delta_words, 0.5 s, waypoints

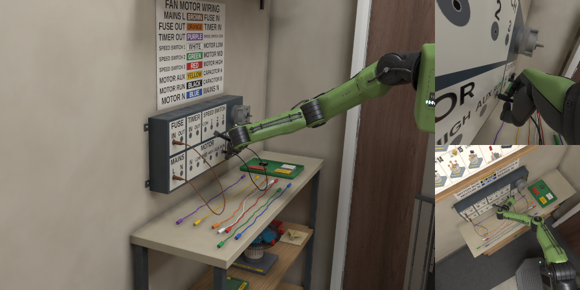R 57 498 1737, -27 84 47, 35 -37 86, 5, tips 17 32 106, 18 62 108, 7 43 74, -10 40 66. Base. Camera 647, 1 25 97, 100 -2 0

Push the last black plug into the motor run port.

R left 1 up 1 away 1 tipaway 0 close 5t501507496i501491497m500500499r500500500
